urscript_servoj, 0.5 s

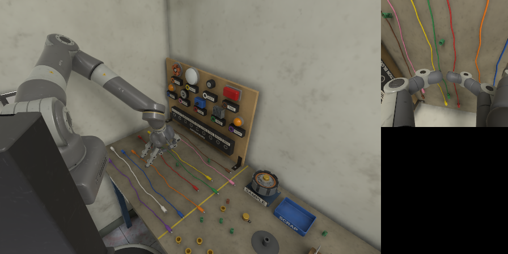R joints -18 76 -58 130 -41 -67 -40, 426 -271 104, 27 -14 -95, -40 89 -24, 6, tips 0 -16 158, 30 124 158, 0 14 160, -30 125 157. Torso joints 933. Base. Camera -367 -329 798, 82 -6 -58, -7 -100 0
servoj([-0.3132, 1.3349, -1.0113, 2.2658, -0.7085, -1.1614, -0.6962])
rq_move(245)
set_thumb([0.000, -0.016, 0.158])
set_index([0.030, 0.124, 0.158])
set_middle([0.000, 0.014, 0.160])
set_ring([-0.030, 0.125, 0.157])
set_torso([0.933])
set_base([0.000, 0.000, 0.0000])

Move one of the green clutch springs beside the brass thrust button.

servoj([-0.1573, 1.3852, -1.1107, 2.0006, -1.1670, -1.3396, -0.4887])
set_index([0.030, 0.125, 0.157])
set_torso([0.934])
set_base([0.000, 0.000, -0.0004])
